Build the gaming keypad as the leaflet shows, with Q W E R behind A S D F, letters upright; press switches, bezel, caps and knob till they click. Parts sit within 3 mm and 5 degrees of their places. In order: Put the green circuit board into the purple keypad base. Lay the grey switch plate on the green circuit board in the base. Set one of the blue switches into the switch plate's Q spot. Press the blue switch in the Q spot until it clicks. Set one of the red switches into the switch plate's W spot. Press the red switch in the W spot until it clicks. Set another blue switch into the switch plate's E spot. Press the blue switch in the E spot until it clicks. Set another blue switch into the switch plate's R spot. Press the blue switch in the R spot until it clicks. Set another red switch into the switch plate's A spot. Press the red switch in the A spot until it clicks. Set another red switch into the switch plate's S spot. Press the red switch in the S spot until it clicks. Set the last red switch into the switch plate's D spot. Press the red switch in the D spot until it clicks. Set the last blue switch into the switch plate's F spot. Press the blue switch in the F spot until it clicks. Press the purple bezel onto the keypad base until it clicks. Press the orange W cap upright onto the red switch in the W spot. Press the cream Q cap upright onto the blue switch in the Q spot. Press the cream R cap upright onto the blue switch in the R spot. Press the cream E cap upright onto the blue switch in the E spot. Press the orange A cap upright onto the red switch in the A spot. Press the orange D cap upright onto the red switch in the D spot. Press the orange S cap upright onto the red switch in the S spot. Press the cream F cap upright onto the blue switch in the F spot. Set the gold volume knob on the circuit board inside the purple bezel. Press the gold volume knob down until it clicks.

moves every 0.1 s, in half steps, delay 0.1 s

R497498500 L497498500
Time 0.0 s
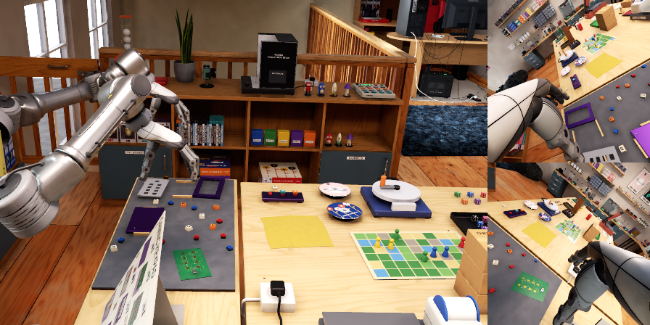C523 R456633536500600500599500513104t509490633i525612635m507613635r489613631e396617460 L439639651500600500401500486104t509510633i525388635m506387635r489387631e366624714

Ri499500500m500498500
Ri497500500m499479498r500489501
Ri494500500m498453484r499455493
Ri493500499m500441458r499437468
Rm501457454r500446443
Rm502482466r501474449
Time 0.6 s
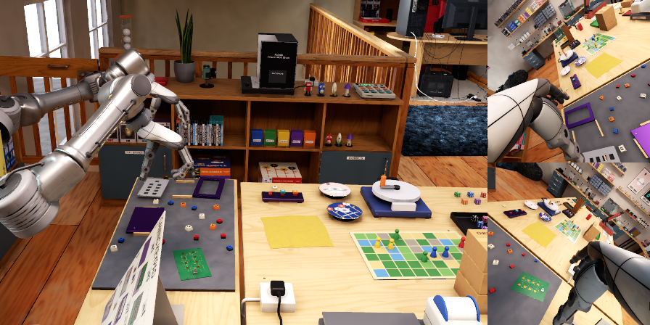C523 R456633536500600500599500513078t509490633i518612634m505556607r488557613e396617460 L439639651500600500401500486104t509510633i525388635m506387635r489387631e366624714

Rm501496486r501494475
Rm500499493r501499493
Rm500500495r501500497
hold
Rr500501498
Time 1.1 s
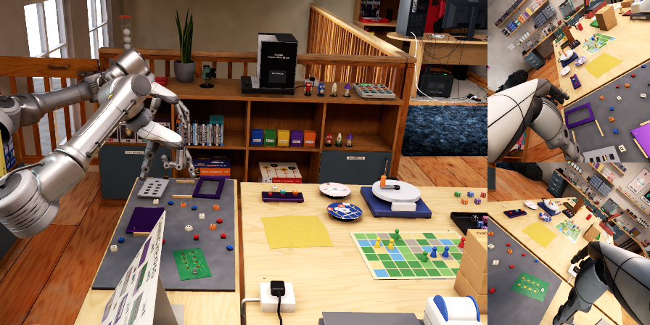C523 R456633536500600500599500513074t509490633i517612634m506547581r489543573e396617460 L439639651500600500401500486104t509510633i525388635m506387635r489387631e366624714

hold
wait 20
R492490488500502500500t500504501i499492502
R483484471500504500500t501508501i499489502
R466482439500508500500t502510500i500486501
R454484411500512500500t502511500i500488499
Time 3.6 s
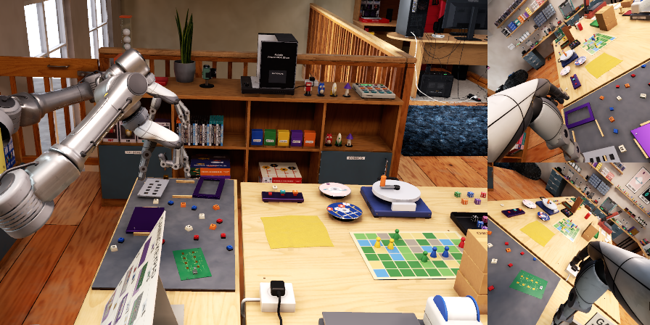C523 R454632532500600500599500512063t510496634i516603636m507547580r489544571e395616458 L440639651500600500401500487104t509510633i525388635m506387635r489387631e366624714

R446488396500516500500t501509500i500490497
R444492389500516500500t502510497i500491493
R444498389500516500500t502510494i500491491
R443500388499516501500t502510490i500491491
R443502388499516501500t502510491i500491495
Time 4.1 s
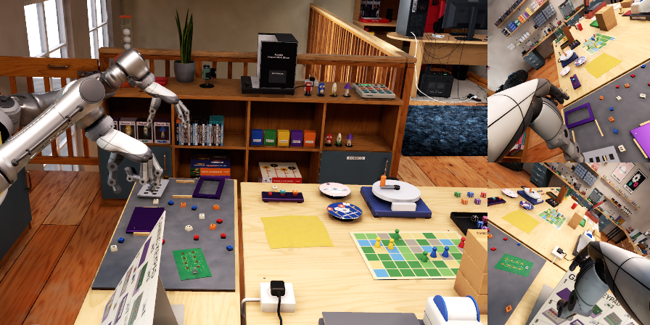C523 R440630504501600500600499497038t513512630i516585627m507547580r489544571e370612440 L439639651500600500401500487104t509510633i525388635m506387635r489387631e366624714

R443504391500516503500t502510494i501490498
R443506391501516501500t502509497i502490499
R443508391500516500500t501506499i501494500e338396519
R442510392500516500500t501504500i501495500e360412534
R443514391500516500500t501503500i500497500e387442534
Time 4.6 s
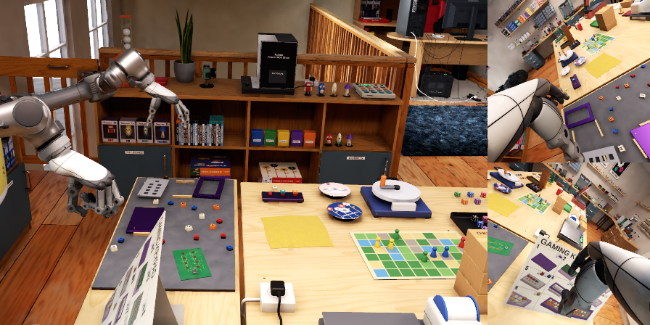C523 R425632474500600500599500483019t515525622i518573624m507547580r489544571e328591435 L439639651500600500401500487104t509510633i525388635m506387635r489387631e366624714

R444522389500516500500
R446526390500516500500t501504500
R446532393500516500500t501504500
R446540399500516500500t500502500i500497499e447510508
R452554410497514500500t500507498i501491497m500500497r500500498e462524497
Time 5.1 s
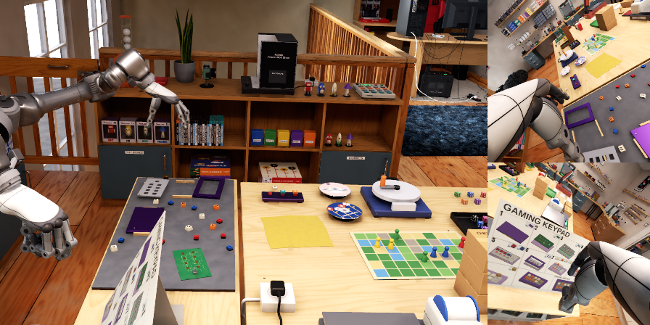C523 R411640445500600501595500469012t516530622i518570624m507547580r489544571e302581443 L439639651500600500401500487104t509510633i525388635m506387635r489387631e366624714

R460562425497512500500t500501500i500499500m500499500r501500500
R474556454i500502501m500500501r500500501
R488542481r500500501
R494522497499502501500
hold
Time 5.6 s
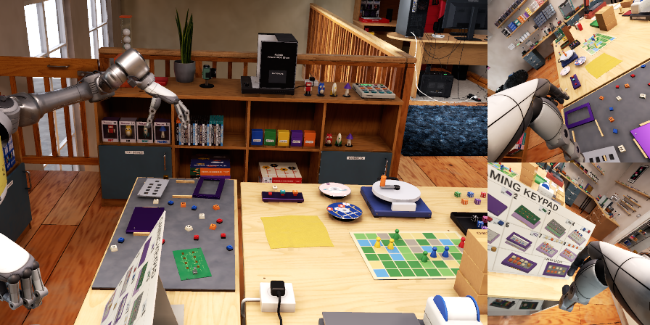C523 R404653431500600500593500463010t517532622i518569624m507547580r489544572e295585443 L439639650500600500401500487104t509510633i525388635m506387635r489387631e366624714

hold
R499496501
R499496501
R499490501e503496497 L499492501e501494499
R499480501e503484497 L499480501e501482499
R499468501e503470497 L496468502e500470500
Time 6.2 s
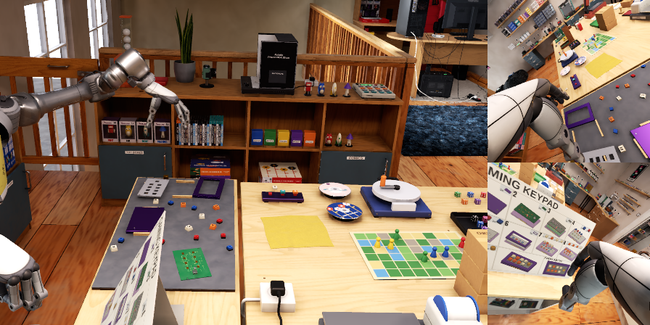C523 R404654431500600500592500462010t517532622i518569624m507547580r489544571e296585443 L439639651500600500401500487104t509510633i525388635m506387635r489387631e366624714

R496456502e501462499 L496458502e501462499
R496446502e500458500 L497448503e503456497
R497446503e500458500 L499448501e503454497
R499456501e504460498 L499456501e501460499
R499460501e504460498 L497460503e501462499
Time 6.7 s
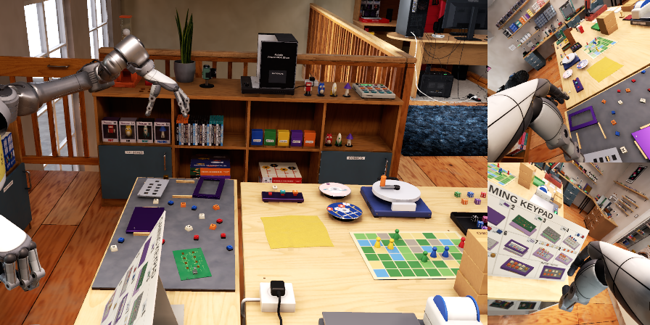C523 R404642431500600500592500462010t517532622i518569624m507547580r489544571e295575443 L439627651500600500401500486104t509510633i525388635m506387635r489387631e366613714

R499458501e503460500 L497458503e501462499
R496462502e501462499 L496462502e500464500
R496462502e501462499 L496462502e501464499
R497456503e501460499 L499458501e501462499
R499456501e503460500 L499458501e501460499
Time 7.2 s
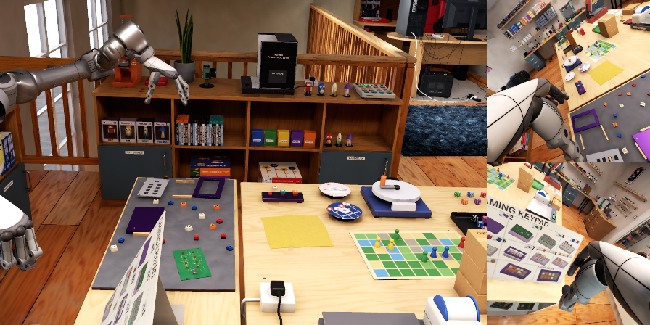C523 R404632431500600500592500462010t517532622i518569624m507547580r489544571e295564443 L439617651500600500401500487104t509510633i525388635m506387635r489387631e366603714

R499460501e503462497 L497462503e501464499
R496460502e503460497 L496460502e500462500
R497456503e501456499 L496456502e501458499
R496456502e503458500 L497456503e501458499
R499458501e504460498 L497460503e501462499
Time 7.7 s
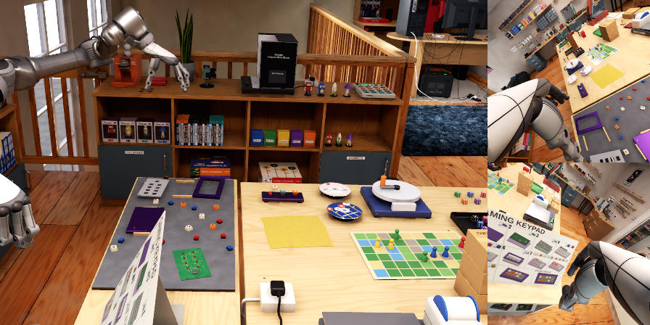C523 R404621431500600500592500462010t517532622i518569624m507547580r489544571e295554443 L439606650500600500401500487104t509510633i525388635m506387635r489387631e366592714

R499464501e504460498 L499466501e500466500
R499474501e506464497 L497476500e500472500
Re503480497
hold
L497498503
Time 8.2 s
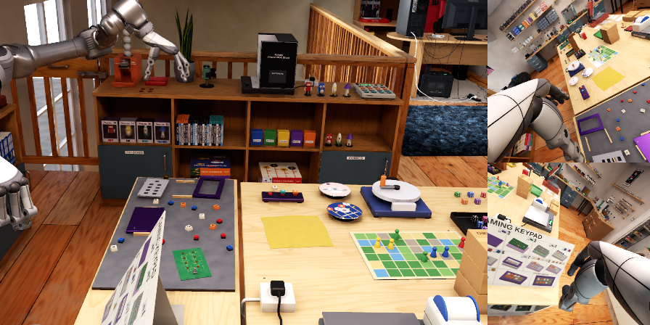C523 R404614431500600500592500462010t517532622i518569624m507547580r489544571e296544442 L439599650500600500401500487104t509510633i525388635m506387635r489387631e366584714

hold
hold
R496496502
B503507502
B508520505
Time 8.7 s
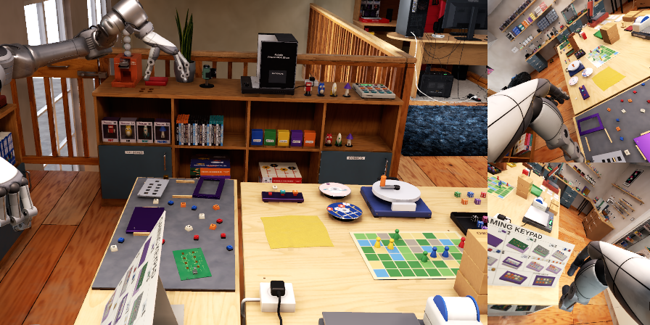C523 R404614431500600500592500462010t517532622i518569624m507547580r489544571e296545442 L439598651500600500401500486104t509510633i525388635m506387635r489387631e366584714

B514534507
B519544510
B522550512
B521551512
L495496493 B519545510
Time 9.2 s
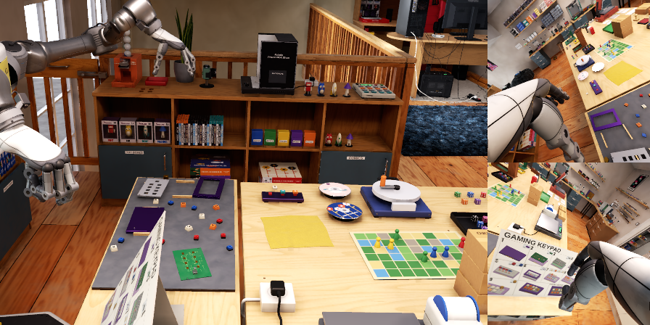C523 R414613454500600500594500465010t517532622i518569624m507547580r489544571e305544462 L443599675500600500401500483104t509510633i525388635m506387635r489387631e366584736

R491502489501500499500 B515534508
B509520505
R497502489
hold
hold
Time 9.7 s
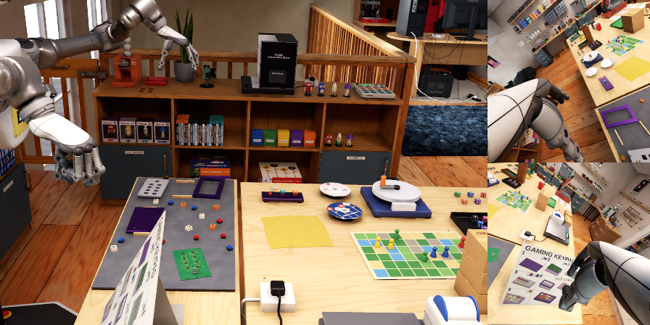C523 R420613473500600500594500467010t517532622i518569624m507547580r489544571e311545478 L444599694500600500402500481104t509510633i525388635m506387635r489387631e368584753

hold
hold
hold
hold
hold
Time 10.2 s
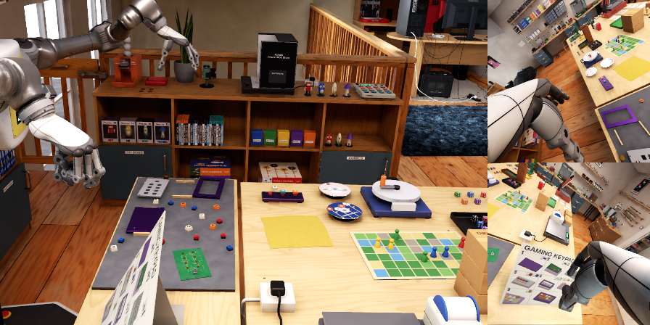C523 R421613473500600500594500467010t517532622i518569624m507547580r489544571e312545478 L444599694500600500402500481104t509510633i525388635m506387635r489387631e367584753

hold
hold
R498488509
R500482524
R502490559
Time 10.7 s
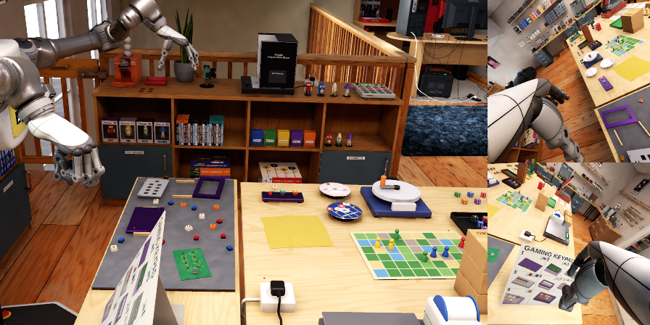C523 R421612473500600500594500467010t517532622i518569624m507547580r489544571e311545478 L444599693500600500402500481104t509510633i525388635m506387635r489387631e368584753

R503502595
R505510619
R507514626
R507518629e566508482
R507518629e582526473
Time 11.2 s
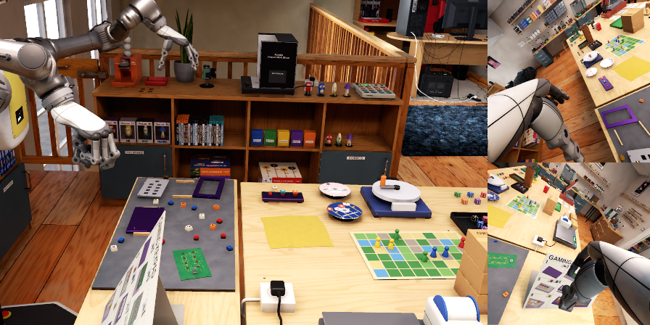C523 R423614500500600499594500467010t517532622i518569624m507547580r489544571e318540479 L444599693500600500402500481104t509510633i525388635m506387635r489387631e368584753

R507520629e606542467
R507524626e630564465
R507526626
R507530626
R508534624
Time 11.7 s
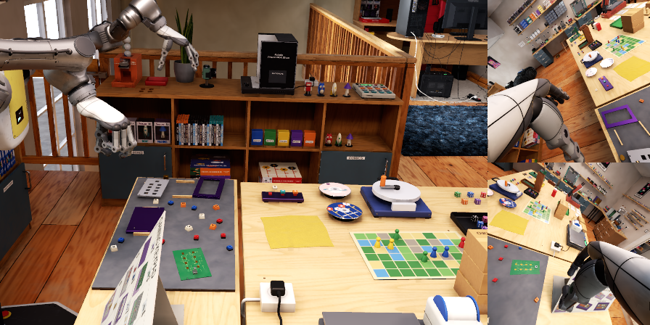C523 R425620531500600500594500467010t517532622i518569624m507547580r489544571e348554471 L444599693500600500402500481104t509510633i525388635m506387635r489387631e368584753

R507540626e706624551
R507546623e690608583
R504552620e664580599
R503564606e629550602
R501572588e594524587
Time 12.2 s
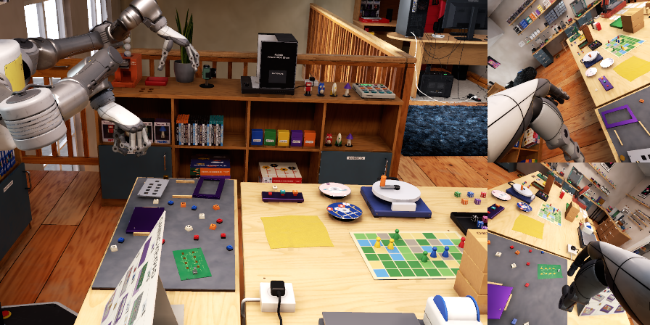C523 R428634566500600500594500467010t517532622i518569624m507547580r489544571e396583485 L444599693500600500402500481104t509510633i525388635m506387635r489387631e367584753

R498564552e555512559
R497546521e524508527
R497522503e506508508
R497506497
hold
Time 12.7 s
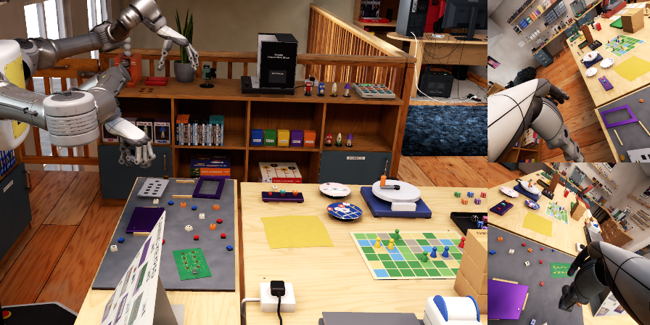C523 R428646575500600500594500467010t517532622i518569624m507547580r489544571e410587498 L444599694500600500402500481104t509510633i525388635m506387635r489387631e367584753

hold
hold
hold
hold
R496496499
hold
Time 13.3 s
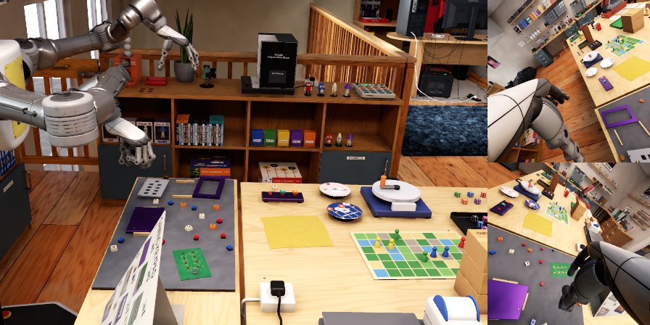C523 R428646575500600500594500467010t517532622i518569624m507547580r489544571e410587498 L444599694500600500402500481104t509510633i525388635m506387635r489387631e367584753

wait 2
R497500500
R496502504504502501500
R493504510510504504500
R488508516516508506500e499502499
R484512523523512510500e499502501
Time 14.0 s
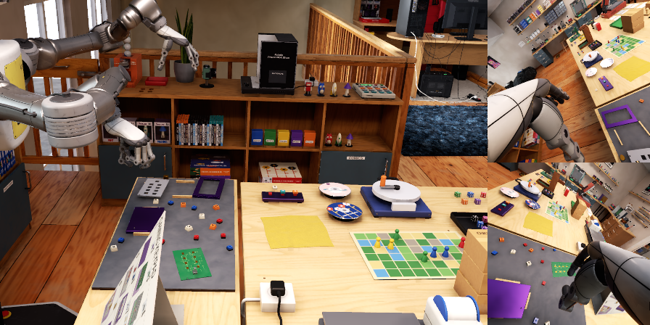C523 R427646576499600503594502466010t517532622i518569624m507547580r489544571e410588498 L444599694500600500402500481104t509510633i525388635m506387635r489387631e367584753

R480512533530516511500e497504494
R476512541536522517500e495510493 Le500494500
R472512545543528521500e494514492
R470512551549534526500e491514489
R468504558552540532500e493510490
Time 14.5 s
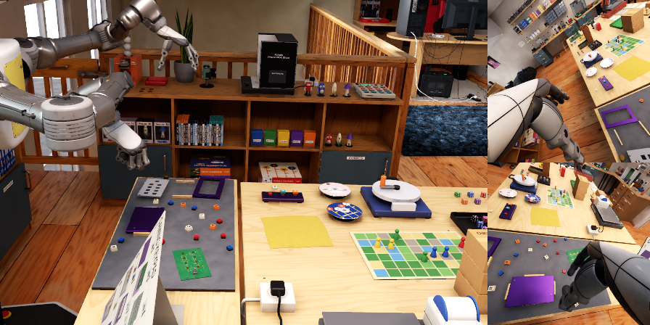C523 R422650587489594533585526454010t517532622i518569624m507547580r489544571e409589497 L444599694500600500402500481104t509510633i525388635m506387635r489387631e367583753

R466498561557546539500e488512489
R467488565559554546500e489514485
R473480565560562553500e488514486
R480470566562570560500e488514486
R488462560562576568500e484518482
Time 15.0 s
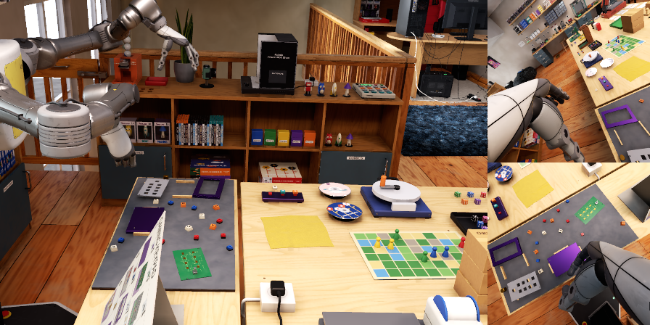C523 R414648606488560579541576449011t517531622i518569624m507547580r489544571e407592495 L444599694500600500402500481104t509510633i525388635m506387635r489387631e367583753

R494454554563580579500e481518480
R498452544563582588500e476520478
R497450533561582597500e474520476
R494450519558580605500e469514472
R496452507559580614500e465514467
